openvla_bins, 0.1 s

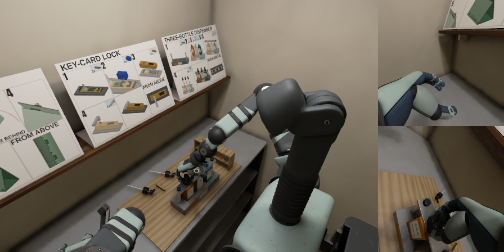R -13 232 937, 7 83 55, -97 -8 24, 26, tips 10 18 104, 20 56 106, 6 56 105, -8 36 47. L -330 342 642, -46 19 87, 79 -36 49, 47, tips 12 -9 104, 20 -69 105, 6 -69 105, -8 -34 55. Base. Camera 866, -1 -83 -56

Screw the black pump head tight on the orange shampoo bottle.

128 128 128 128 127 127 84 128 127 128 128 129 128 128 128 128 128 128 128 128 128 128 128 128 128 150 128 128 128 128 128 128 128 128 128 128 128 128 128 128 128
